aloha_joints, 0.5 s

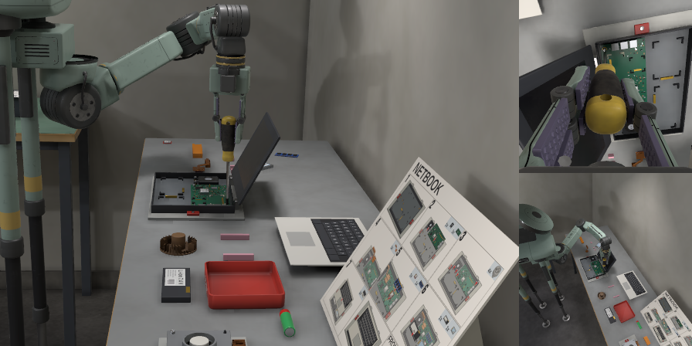R joints -38 113 70 113 -119 -98 19, 592 -171 189, 0 0 -100, -99 17 0, 31. Torso joints 598. Base. Camera 486 -1881 592, 10 96 -28, 99 -9 4
[-0.658, 1.967, 1.222, 1.964, -2.073, -1.713, 0.329, 0.26, 0.598, 0.000, 0.000, 0.000]

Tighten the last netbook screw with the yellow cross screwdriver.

[-0.660, 1.976, 1.226, 1.967, -2.081, -1.703, -0.720, 0.18, 0.599, 0.000, 0.000, 0.000]
